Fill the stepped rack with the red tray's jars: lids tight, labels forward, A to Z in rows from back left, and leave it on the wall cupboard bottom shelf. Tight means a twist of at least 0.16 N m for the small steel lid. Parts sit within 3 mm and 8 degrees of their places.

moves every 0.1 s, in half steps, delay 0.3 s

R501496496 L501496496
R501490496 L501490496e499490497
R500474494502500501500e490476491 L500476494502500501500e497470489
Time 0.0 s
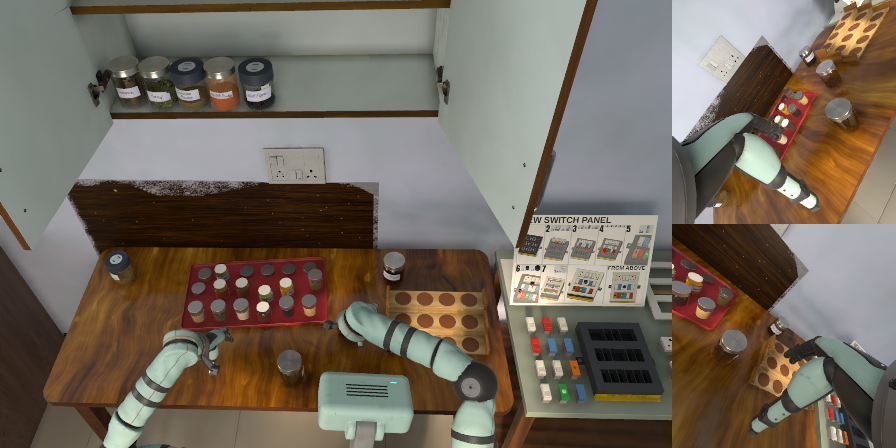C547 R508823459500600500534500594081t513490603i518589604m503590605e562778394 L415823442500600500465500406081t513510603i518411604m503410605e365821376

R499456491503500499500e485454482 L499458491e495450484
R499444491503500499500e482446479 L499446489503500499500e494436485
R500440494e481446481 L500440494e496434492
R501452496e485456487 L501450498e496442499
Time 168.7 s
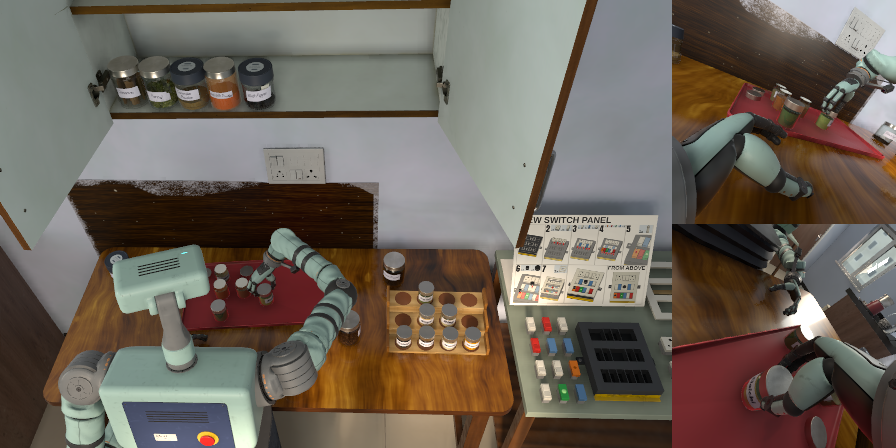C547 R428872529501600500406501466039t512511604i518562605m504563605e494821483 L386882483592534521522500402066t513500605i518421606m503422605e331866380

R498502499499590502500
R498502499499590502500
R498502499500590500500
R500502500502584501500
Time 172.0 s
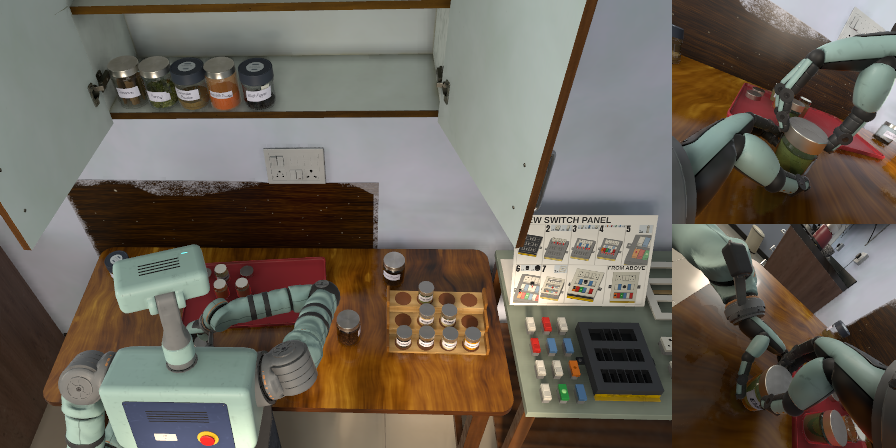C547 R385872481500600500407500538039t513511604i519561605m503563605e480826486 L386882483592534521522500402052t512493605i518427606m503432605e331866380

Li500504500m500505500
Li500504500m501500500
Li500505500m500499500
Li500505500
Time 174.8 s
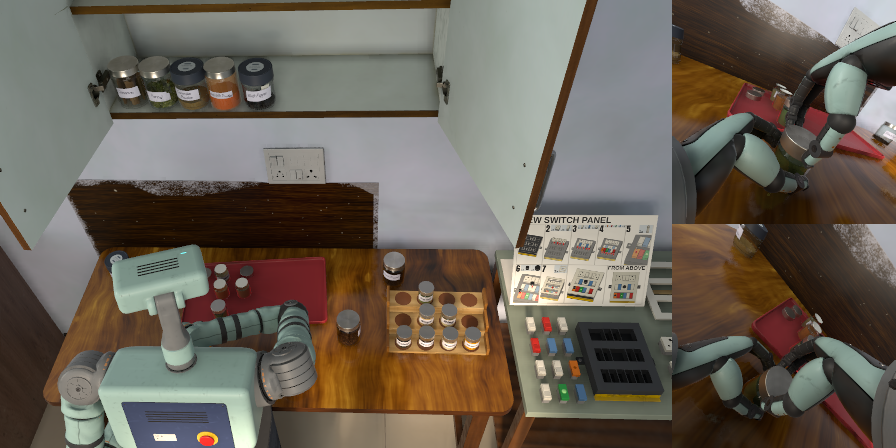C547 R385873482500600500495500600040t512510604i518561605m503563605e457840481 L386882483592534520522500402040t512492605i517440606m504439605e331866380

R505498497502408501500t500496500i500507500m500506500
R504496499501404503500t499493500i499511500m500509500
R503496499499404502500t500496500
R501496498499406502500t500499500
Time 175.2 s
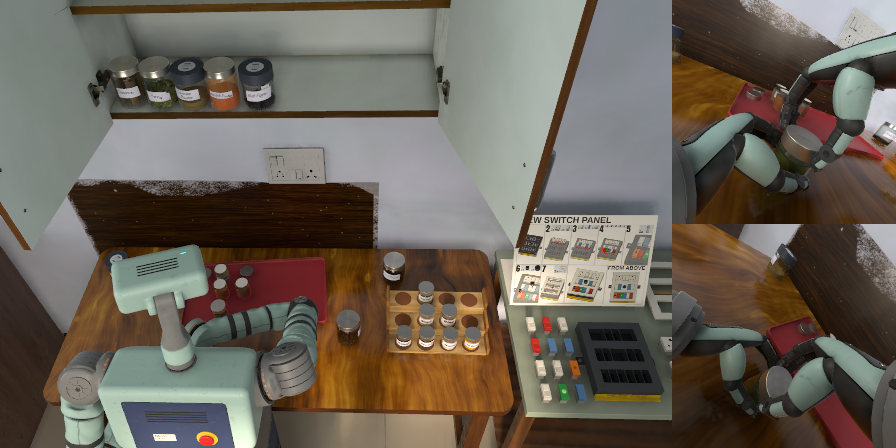C547 R385874482501600499458501591046t513507604i519564605m503566605e464838482 L386882483592534521522500402040t512493605i517441606m504439605e331866380

R501496498499406502500
R503496497497406501500t500502500
R503494499497406501500
R500494500499406502500
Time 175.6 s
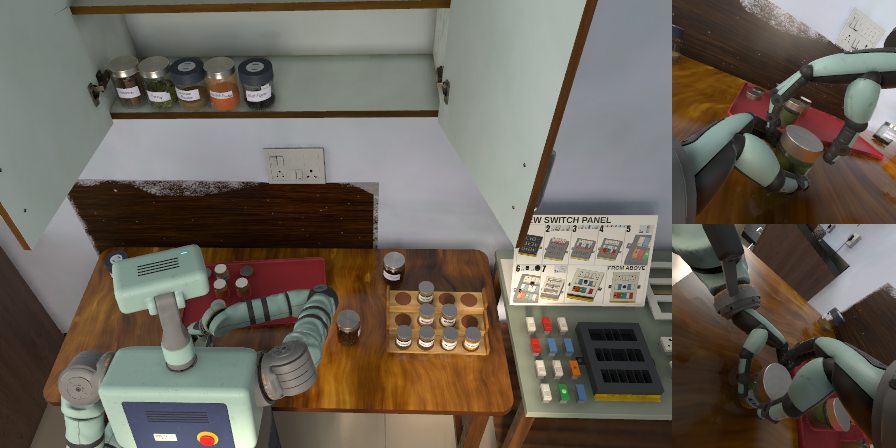C547 R386874482501600500409501540059t513502604i518574605m503574605e478829485 L386882483592534521522500402040t512493605i517441606m504440605e331866380

R500496500499406502500
R501496498497406501500e460510506
R501494498497406501500
R499496497497406501500
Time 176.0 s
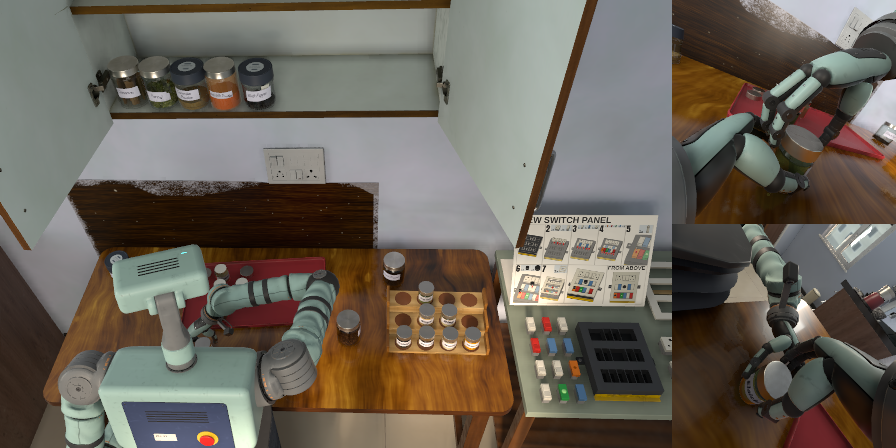C547 R386874482501600501405501470058t513504604i518574605m503574605e479817489 L386882483592534521522500402040t512493605i517441606m504440605e331866380

R499496496498406499500
R501496496500406500500t500504500i500496500m500497500
R501496496500406500500t500506500i500494500m500495500
R501496496500412500500i500494500
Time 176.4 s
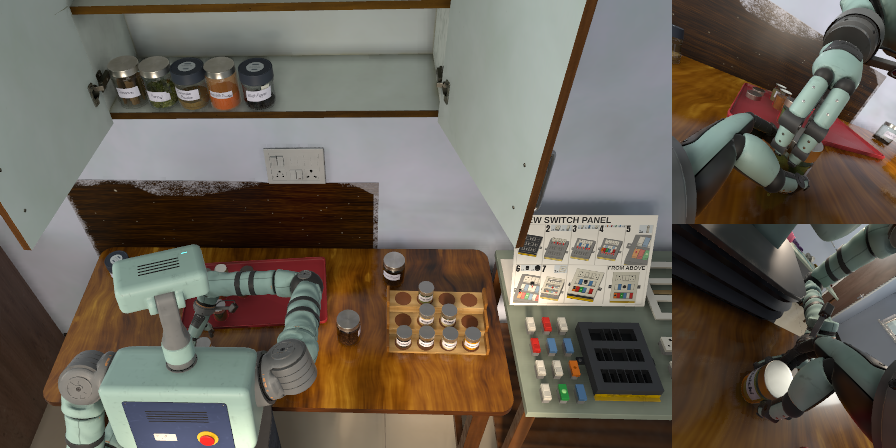C547 R386873482500600500448500415058t513504604i518574605m503574605e468819491 L386882483592534521522500402040t512493605i517441606m504440605e331866380

R501496498501446498500t500505500i500494500m500495500
Rt500505500i500495500m500495500
Ri499500500
Rt500504500i500501500m500500501
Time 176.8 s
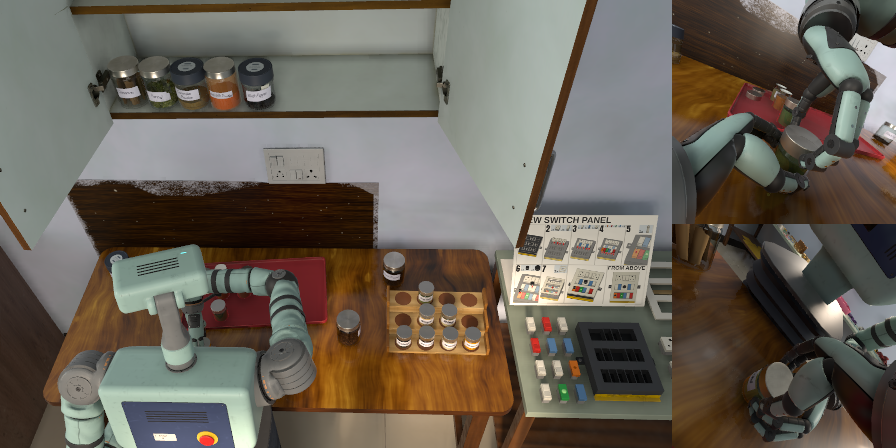C547 R386873482499600499510499401048t513509604i518569605m503569605e452817490 L386882483592534521522500402040t512493605i517441606m504440605e331866380

Rt500508500i500494500m500498500
Rt501518497i500486498m500493499
Rt502526493i499480496m501489497
hold
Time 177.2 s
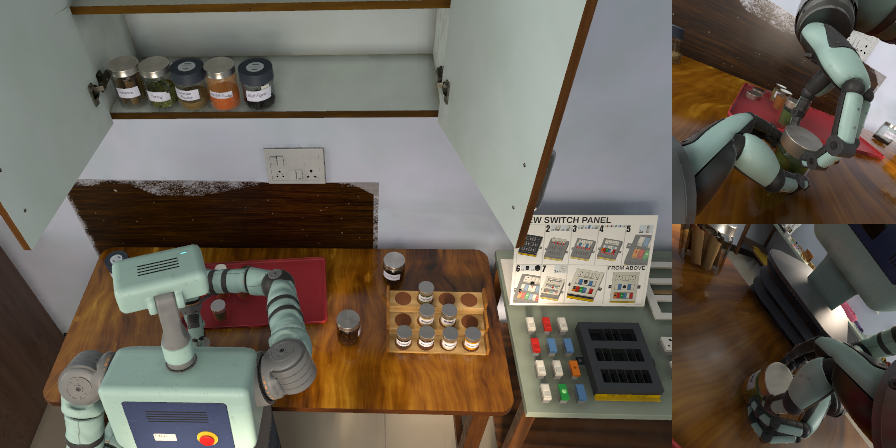C547 R386873482500600500514500401043t513512604i518568605m503568606e449816490 L386882483592534521522500402040t513493605i517441606m504440605e331866380

Rt502527493i499480496m501488497
Rt502526493
R501496498499504502500
R501496498500522500500
R503498499502544501500
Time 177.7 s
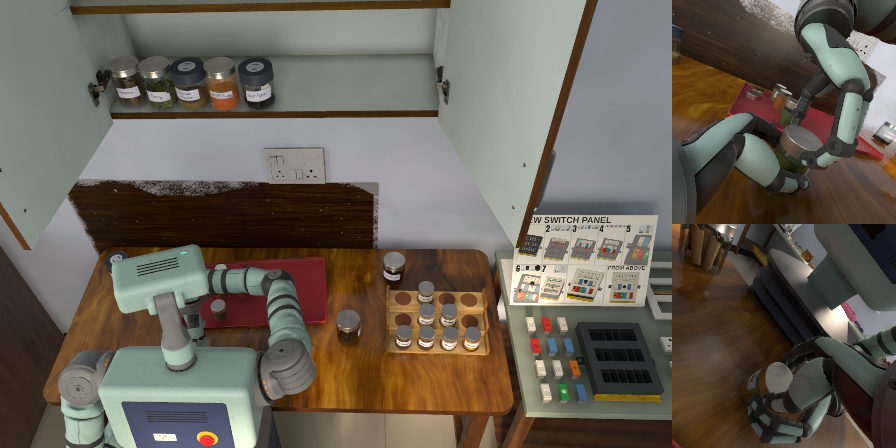C547 R386873482500600500513500401040t513514604i518566605m504566605e449816490 L386882483592534521522500402040t512493605i517441606m504439605e331866380

R503498499502566501500
R503498497500582500500e573510503
R504498499499588502500
R504500499499590502500
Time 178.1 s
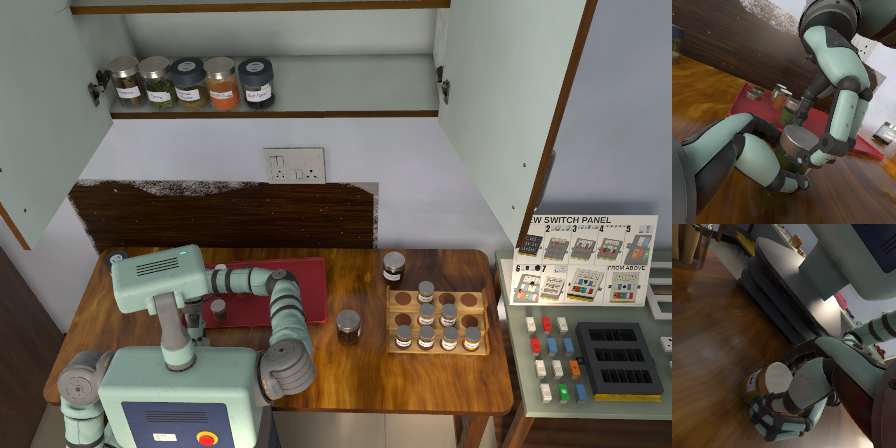C547 R386873482500600500501500400039t513514605i519565605m504566605e453817491 L385882483592534521522500402040t512493605i517441606m504439605e331866380

R503500499499590502500
R503500499500590500500
R503502499500590500500
R503502499500588500500
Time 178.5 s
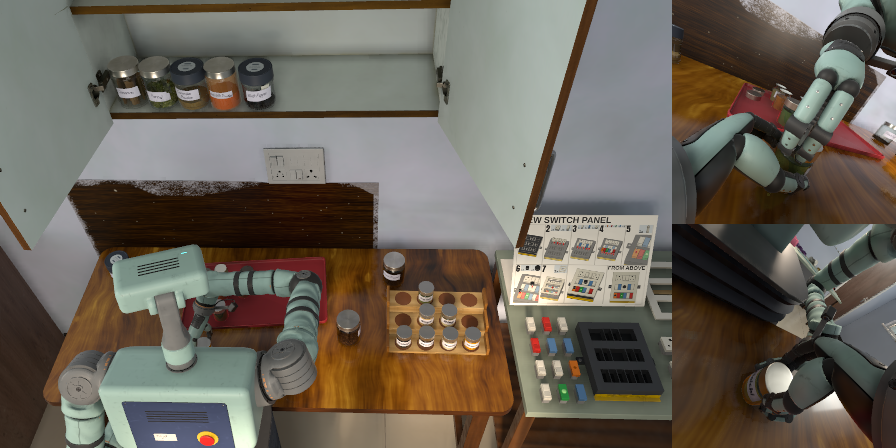C547 R386873482500600500436500423039t513514605i519566605m504566605e470819491 L386882483592534520522500402040t512493605i517441606m504439605e331866380

R503502497500588500500e527510490
R501502496502590501500
R501502498502590501500
R502502501501584503500
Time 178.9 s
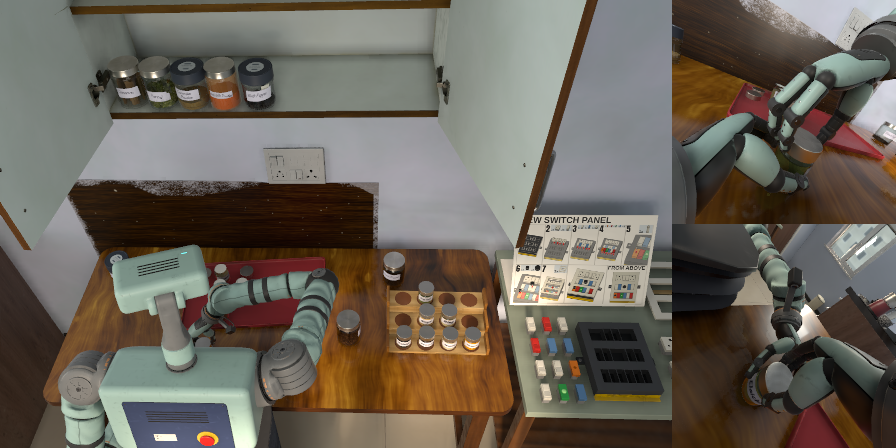C547 R387874481501600500402501481039t513514605i519566605m504566605e480815490 L386882483592534521522500402040t512492605i517440606m504439605e331867380

R502500501501554503500t507527493
Li500520494m499511497
R502500501t510527493m499488497
hold
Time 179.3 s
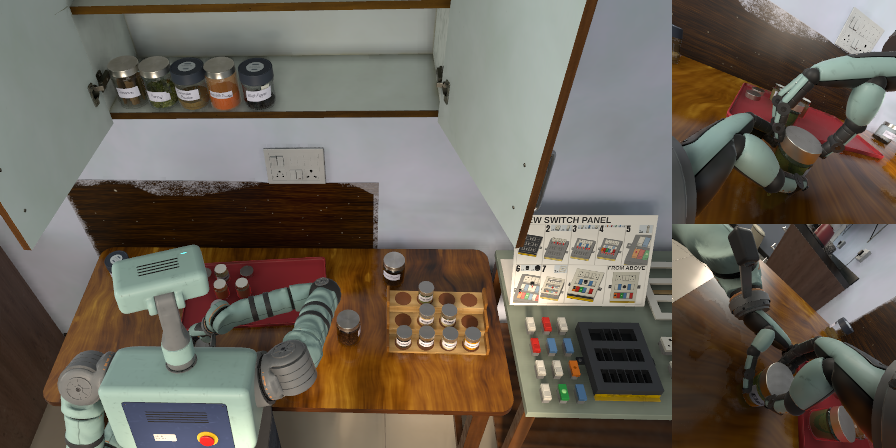C547 R386874481500600499410500545039t509514604i520565605m504567605e480824487 L386882483592534520522500402040t511492605i517440606m504439605e331866380

Rt511525493i497483496m499489497 Lt504479497i499515496m500508498
R502498501t510522495i497485497m500491498 Lt501493500i500505499m500503499
Rt510519496i497487497m500492498 Lt500501500i500499500m501500500
R503498499t509518497i497488498 Lt500501500i500499500m500499500
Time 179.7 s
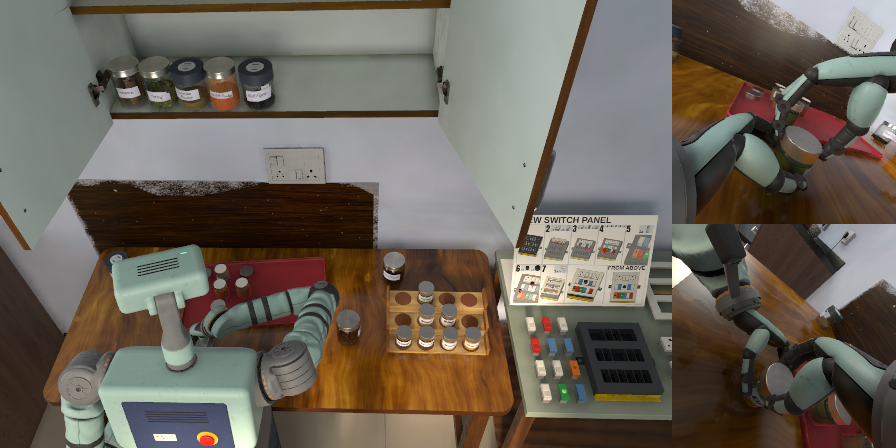C547 R386874481499600499414500551039t509514604i520565605m504566605e479826486 L386882483592534520521500402040t511492605i518440606m503439606e331866380

R503494499t507516497i498488498m500494499 Lt501502500i499498500m500498500
R501482498t502516497i499489498m501495499 Lt501502500i499498500
R499462497500504500500t499515497m501496499 Lt501504500i500494500m500493500
R501430498500510500500t497514498 Lt501508499i500486499m500488499
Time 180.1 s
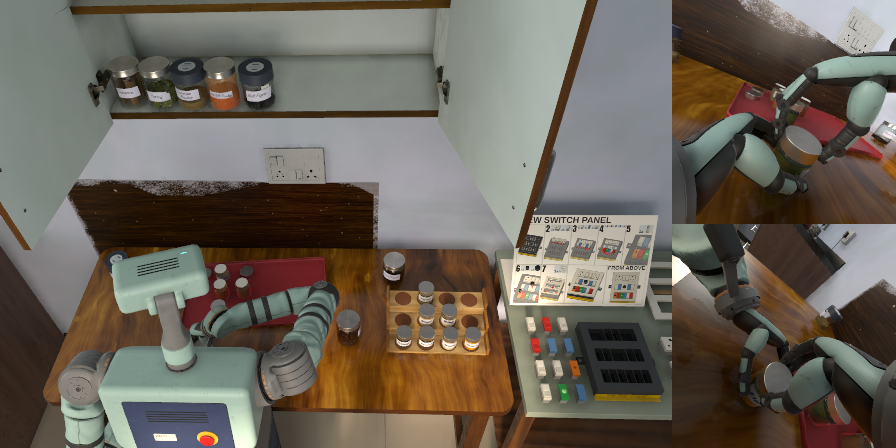C547 R387874481499600500414500552040t516513605i518566605m502565605e479826486 L386882483592534520521500402044t510494604i519438606m503437606e331866380

R501402498500516500500t497514498i499490498 Lt501508500i500485499m500487499
R503382499501524498500t497514498i499490499 Lt501504500
R511376504501528498500 Lt501499501i500496500
R544404527500530500500m501496499 Lt501497500
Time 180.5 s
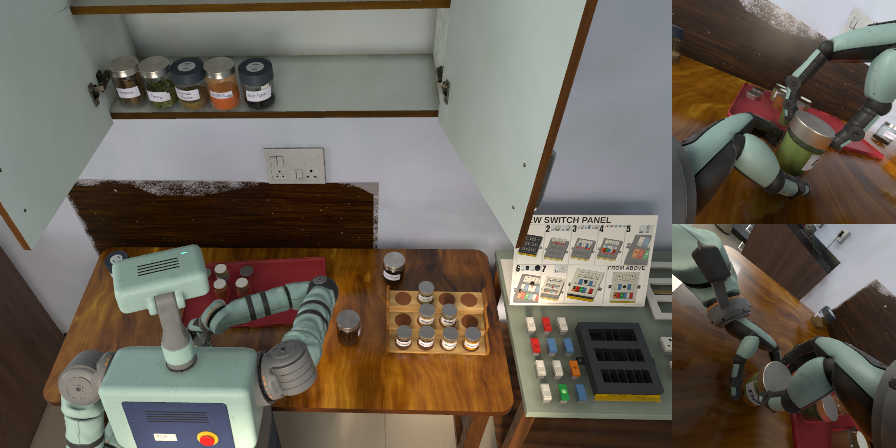C547 R387865481499600499417500555040t518513604i518566605m502565605e478820489 L386882483592534521522500402055t511498604i518432606m503430606e331866380

R580440552500530500500t499514498
R602470567500530500500
R611490572501530498500
R613496571501530498500
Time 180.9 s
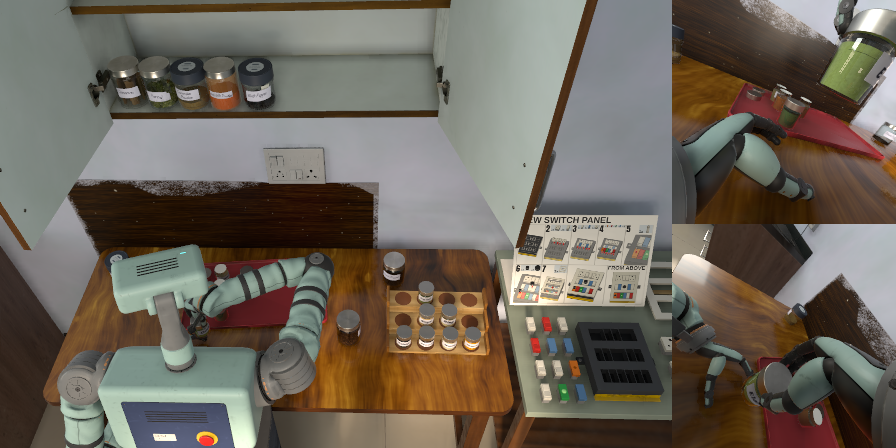C547 R391842484499600500429500571040t515513605i518566605m502565605e479800492 L385882483592534521522500402067t512501605i518421606m503422605e331866380

R613496567501530498500
R618498556501530498500
R624498545500530500500
R626498539500530500500
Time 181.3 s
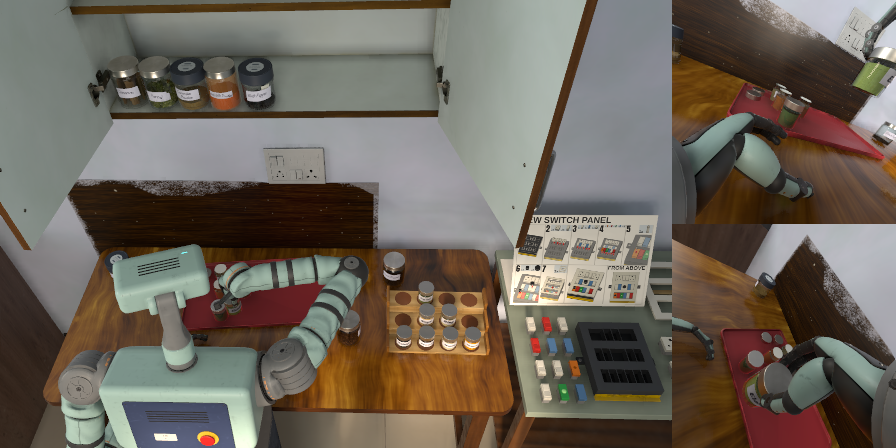C547 R411839498499600500445500583040t514513605i518566606m503565605e502797483 L386882483592534521522500402066t513500604i518422606m503422605e331866380

R627498538501530498500t499514498
R627498531501530498500
R628498521501530498500
R630496509501530498500
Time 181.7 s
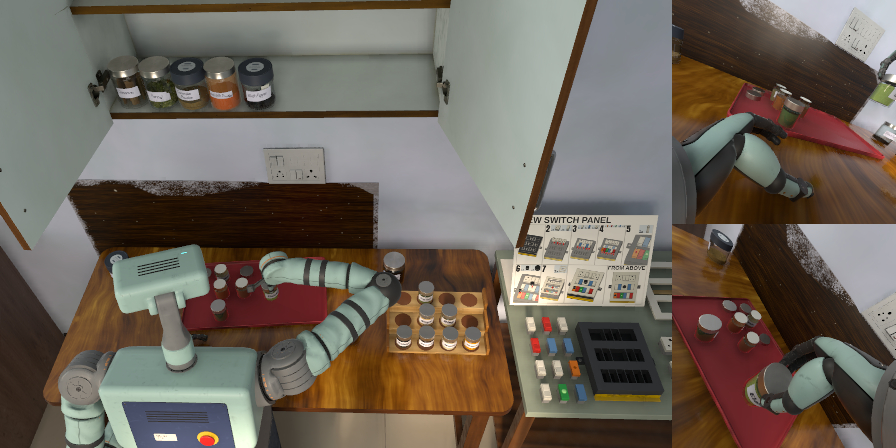C547 R438839510499600499465500594040t514513605i518565606m503565605e521794466 L386882483592534521522500402066t513500604i518422606m503422605e331866380

R629496498501530498500
R628496494501530498500
R629496492501530498500
R628496481500530500500
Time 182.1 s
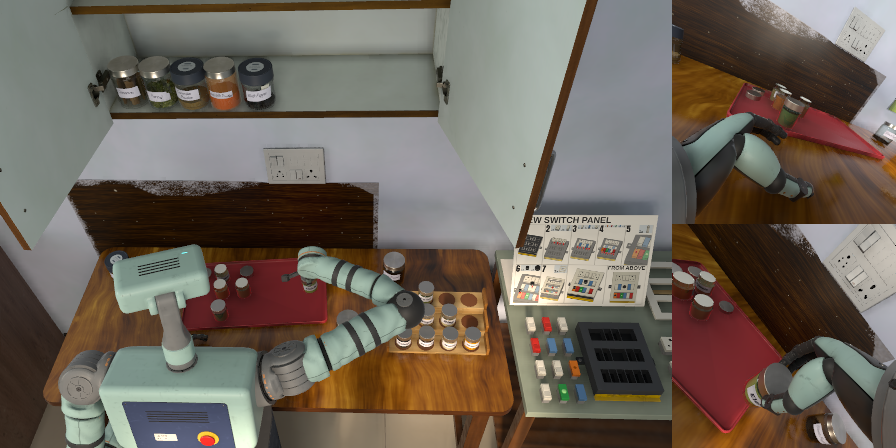C547 R467839516499600500487500599040t513513605i518565606m503565605e532789447 L386882483592534521522500402066t513500604i518422606m503422605e331866380

R626496470498530499500
R624496463499530497500
R623496460501530498500
R617500459501528498500
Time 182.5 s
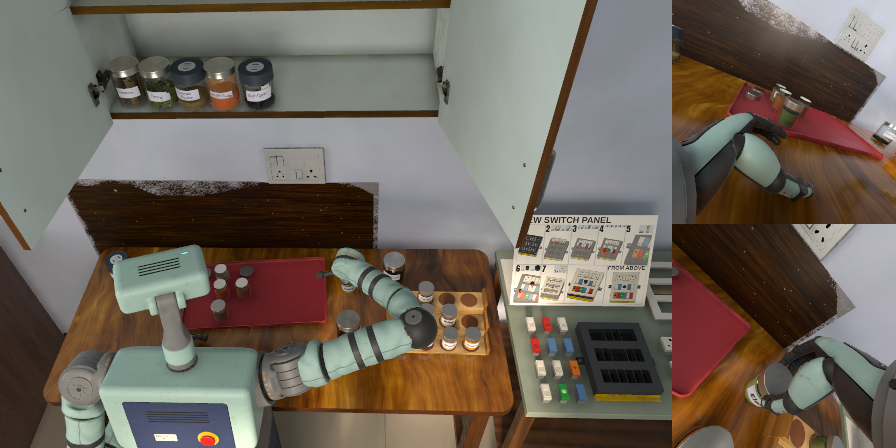C547 R500839514499600500513500599040t513512605i518565606m503565605e536780429 L386882483592534521522500402066t513500604i518422606m503422605e331866380

R605508461501526498500
R572522473501520498500
R536534487498512499500
R512524496
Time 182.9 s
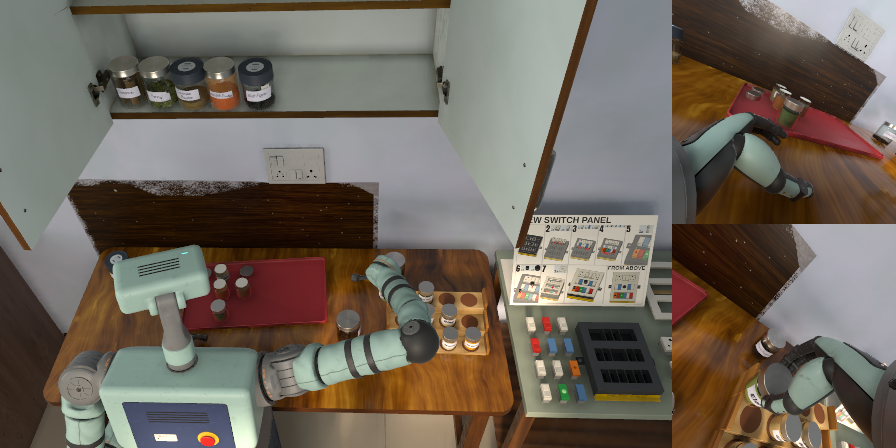C547 R528840506499600500535500594040t513512605i518565606m503565605e533770415 L386882483592534521522500402066t513500604i518422606m503422605e331866380

hold
R497494497501500498500
hold
R496496499
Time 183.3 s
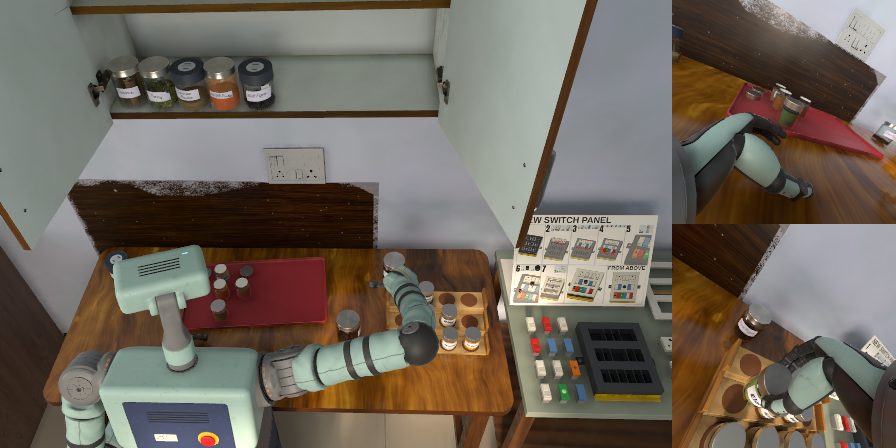C547 R539846503499600499544501590040t513512605i518565606m503565605e533770415 L386882483592534521522500402066t513500604i518422606m503422605e331866380

hold
hold
hold
R497494497 L496498499
